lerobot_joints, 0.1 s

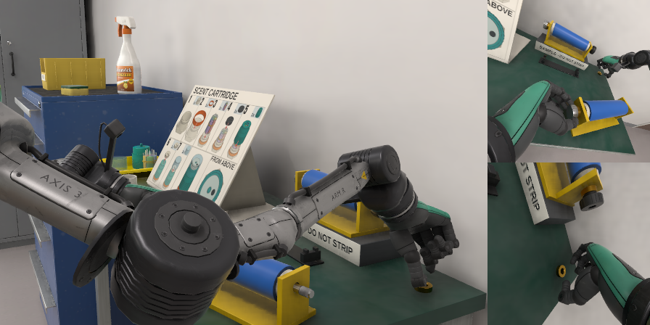R joints 57 47 -32 74 38 -58 -11, 687 -445 16, 10 -41 -91, 97 25 0, 23, tips 16 21 106, 17 73 108, 6 43 75, -10 40 66, -21 39 60. L joints 59 28 -73 117 18 -50 118, 454 -157 59, -5 -87 -50, -98 -4 18, 25, tips 15 -25 125, 21 -65 126, 4 -65 125, -12 -59 122, -27 -61 109. Torso joints 149. Base. Camera 5 -769 342, 67 72 -20, 73 -68 0
{"right_j1.pos": 57.4, "right_j2.pos": 47.5, "right_j3.pos": -31.7, "right_j4.pos": 73.8, "right_j5.pos": 37.6, "right_j6.pos": -58.4, "right_j7.pos": -11.5, "right_grip.pos": 24, "right_thumb_x.pos": 16.1, "right_thumb_y.pos": 20.6, "right_thumb_z.pos": 106.0, "right_index_x.pos": 16.7, "right_index_y.pos": 73.4, "right_index_z.pos": 107.8, "right_middle_x.pos": 5.8, "right_middle_y.pos": 43.2, "right_middle_z.pos": 74.6, "right_ring_x.pos": -9.8, "right_ring_y.pos": 40.0, "right_ring_z.pos": 66.3, "right_little_x.pos": -21.4, "right_little_y.pos": 39.1, "right_little_z.pos": 60.0, "left_j1.pos": 59.0, "left_j2.pos": 27.5, "left_j3.pos": -73.0, "left_j4.pos": 117.4, "left_j5.pos": 17.8, "left_j6.pos": -50.0, "left_j7.pos": 118.2, "left_grip.pos": 26, "left_thumb_x.pos": 15.3, "left_thumb_y.pos": -24.9, "left_thumb_z.pos": 124.6, "left_index_x.pos": 21.0, "left_index_y.pos": -64.9, "left_index_z.pos": 125.6, "left_middle_x.pos": 3.7, "left_middle_y.pos": -65.4, "left_middle_z.pos": 125.2, "left_ring_x.pos": -12.3, "left_ring_y.pos": -58.8, "left_ring_z.pos": 121.7, "left_little_x.pos": -27.2, "left_little_y.pos": -60.6, "left_little_z.pos": 108.9, "t1.pos": 148.9, "forward.pos": 0.0, "left.pos": 0.0, "turn_left.pos": 0.0}

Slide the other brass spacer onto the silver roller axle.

{"right_j1.pos": 56.5, "right_j2.pos": 46.8, "right_j3.pos": -32.0, "right_j4.pos": 73.0, "right_j5.pos": 36.9, "right_j6.pos": -56.8, "right_j7.pos": -11.2, "right_grip.pos": 24, "right_thumb_x.pos": 16.2, "right_thumb_y.pos": 20.2, "right_thumb_z.pos": 105.8, "right_index_x.pos": 16.7, "right_index_y.pos": 73.5, "right_index_z.pos": 107.8, "right_middle_x.pos": 5.8, "right_middle_y.pos": 43.2, "right_middle_z.pos": 74.9, "right_ring_x.pos": -9.8, "right_ring_y.pos": 40.0, "right_ring_z.pos": 66.3, "right_little_x.pos": -20.9, "right_little_y.pos": 38.4, "right_little_z.pos": 59.4, "left_j1.pos": 59.0, "left_j2.pos": 27.4, "left_j3.pos": -73.0, "left_j4.pos": 117.3, "left_j5.pos": 17.7, "left_j6.pos": -50.0, "left_j7.pos": 118.2, "left_grip.pos": 11, "left_thumb_x.pos": 17.7, "left_thumb_y.pos": -39.7, "left_thumb_z.pos": 121.4, "left_index_x.pos": 20.4, "left_index_y.pos": -55.5, "left_index_z.pos": 123.2, "left_middle_x.pos": 4.7, "left_middle_y.pos": -60.8, "left_middle_z.pos": 123.6, "left_ring_x.pos": -12.3, "left_ring_y.pos": -58.7, "left_ring_z.pos": 121.7, "left_little_x.pos": -27.2, "left_little_y.pos": -60.5, "left_little_z.pos": 108.9, "t1.pos": 148.9, "forward.pos": -0.1, "left.pos": -0.2, "turn_left.pos": 0.0}
